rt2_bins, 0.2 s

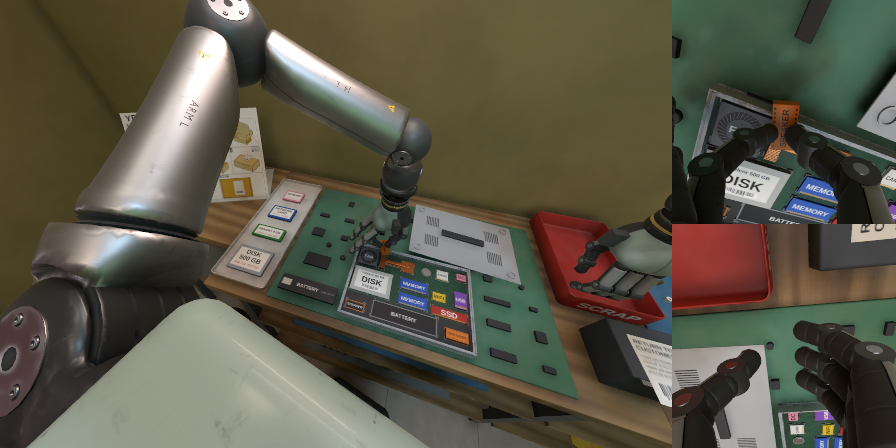R 577 -294 136, 0 0 -100, -98 -20 0, 27, tips 0 -28 145, 23 17 147, 0 17 147, -23 16 147. L 512 112 62, 1 -1 -100, 52 -85 2, 4, tips 0 10 145, 23 -88 140, 0 -12 146, -23 -91 139. Base. Head 30 48. Camera 124 39 552, 58 34 -74, 50 -86 0

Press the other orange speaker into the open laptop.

0 128 128 128 128 128 128 228 128 133 128 128 127 128 128 128 128 128 128 128 109 128 128 127 129 75 255 128 128 128 128 128 128 128 128 128 128 128 128 128 128 128 128 128
